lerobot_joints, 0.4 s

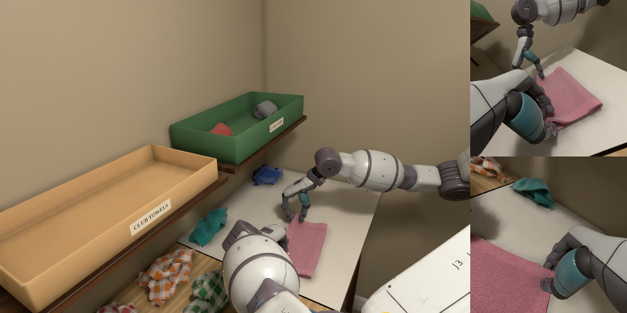R joints 26 26 -32 101 24 -74 27, 629 -111 818, -13 8 -99, 98 18 -12, 15, tips 21 40 153, 29 75 154, 5 75 154. L joints 49 48 -69 91 109 -44 -66, 575 118 819, -2 -26 -96, -16 95 -26, 20, tips 21 -38 153, 30 -78 155, 6 -78 155. Torso joints 569. Base. Camera 200 774 1518, 57 -71 -41, -79 -61 -5
{"right_j1.pos": 26.1, "right_j2.pos": 25.7, "right_j3.pos": -31.9, "right_j4.pos": 101.3, "right_j5.pos": 24.5, "right_j6.pos": -73.7, "right_j7.pos": 26.6, "right_grip.pos": 13, "right_thumb_x.pos": 21.0, "right_thumb_y.pos": 40.1, "right_thumb_z.pos": 153.1, "right_index_x.pos": 29.5, "right_index_y.pos": 75.4, "right_index_z.pos": 154.2, "right_middle_x.pos": 5.4, "right_middle_y.pos": 75.4, "right_middle_z.pos": 154.4, "left_j1.pos": 49.1, "left_j2.pos": 48.0, "left_j3.pos": -68.9, "left_j4.pos": 91.1, "left_j5.pos": 109.1, "left_j6.pos": -44.3, "left_j7.pos": -65.9, "left_grip.pos": 17, "left_thumb_x.pos": 20.9, "left_thumb_y.pos": -38.1, "left_thumb_z.pos": 153.2, "left_index_x.pos": 29.8, "left_index_y.pos": -78.3, "left_index_z.pos": 154.7, "left_middle_x.pos": 5.9, "left_middle_y.pos": -78.0, "left_middle_z.pos": 154.6, "t1.pos": 568.8, "forward.pos": 0.0, "left.pos": 0.0, "turn_left.pos": 0.0}

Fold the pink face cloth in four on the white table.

{"right_j1.pos": 26.1, "right_j2.pos": 25.8, "right_j3.pos": -31.9, "right_j4.pos": 102.2, "right_j5.pos": 23.1, "right_j6.pos": -72.8, "right_j7.pos": 26.8, "right_grip.pos": 18, "right_thumb_x.pos": 20.9, "right_thumb_y.pos": 35.8, "right_thumb_z.pos": 153.2, "right_index_x.pos": 29.5, "right_index_y.pos": 80.0, "right_index_z.pos": 154.3, "right_middle_x.pos": 5.4, "right_middle_y.pos": 80.3, "right_middle_z.pos": 154.4, "left_j1.pos": 51.0, "left_j2.pos": 49.0, "left_j3.pos": -71.0, "left_j4.pos": 93.0, "left_j5.pos": 104.5, "left_j6.pos": -44.1, "left_j7.pos": -60.9, "left_grip.pos": 22, "left_thumb_x.pos": 21.8, "left_thumb_y.pos": -33.5, "left_thumb_z.pos": 153.2, "left_index_x.pos": 29.8, "left_index_y.pos": -81.7, "left_index_z.pos": 154.7, "left_middle_x.pos": 5.9, "left_middle_y.pos": -81.4, "left_middle_z.pos": 154.6, "t1.pos": 568.8, "forward.pos": 0.1, "left.pos": 0.0, "turn_left.pos": 0.0}
